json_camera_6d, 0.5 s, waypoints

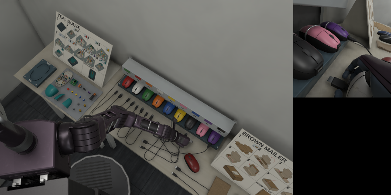R 216 228 1333, 21 9 97, 84 50 -22, 15, tips 14 20 90, 14 58 91, 6 37 63, -8 34 55, -18 33 50. Base. Camera 1293, 2 -43 -90
{"arm": {"position": [0.216, 0.228, 1.333], "rotation": [0.504, -0.863, -0.025, 0.839, 0.496, -0.224], "gripper": 0.015, "thumb": [0.014, 0.020, 0.090], "index": [0.014, 0.058, 0.091], "middle": [0.006, 0.037, 0.063], "ring": [-0.008, 0.034, 0.055], "little": [-0.018, 0.033, 0.050]}, "base": [0.000, 0.000, 0.000]}

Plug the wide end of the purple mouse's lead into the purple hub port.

{"arm": {"position": [0.215, 0.228, 1.335], "rotation": [0.504, -0.863, -0.024, 0.839, 0.497, -0.224], "gripper": 0.007, "thumb": [0.014, 0.025, 0.090], "index": [0.014, 0.053, 0.091], "middle": [0.006, 0.037, 0.063], "ring": [-0.008, 0.034, 0.055], "little": [-0.017, 0.033, 0.049]}, "base": [0.000, 0.000, 0.000]}
